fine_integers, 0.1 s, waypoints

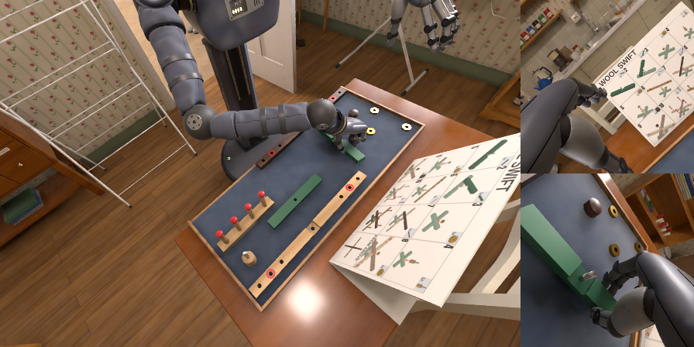R 542 54 40, 28 2 -96, -11 99 -1, 24, tips 19 28 124, 23 68 125, 7 66 125, -10 40 59, -21 40 54. L 550 170 324, 35 -4 -94, -93 11 -35, 96, tips 15 12 123, 21 -106 124, 4 -106 125, -13 -107 122, -28 -104 102. Base. Camera 812 -358 659, -50 19 -85, 55 82 -14
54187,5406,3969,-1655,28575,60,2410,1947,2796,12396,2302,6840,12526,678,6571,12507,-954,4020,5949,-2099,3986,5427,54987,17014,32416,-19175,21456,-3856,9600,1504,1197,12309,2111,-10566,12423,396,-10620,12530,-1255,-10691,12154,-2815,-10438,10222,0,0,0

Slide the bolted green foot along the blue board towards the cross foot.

54236,2938,4274,-5153,28353,656,910,1635,5204,11560,2204,5430,12125,556,5456,12077,-959,4075,5774,-2076,3981,5356,54878,16984,32410,-19170,21452,-3851,9600,1501,1195,12310,2111,-10563,12425,395,-10616,12531,-1257,-10691,12154,-2815,-10436,10223,0,0,1
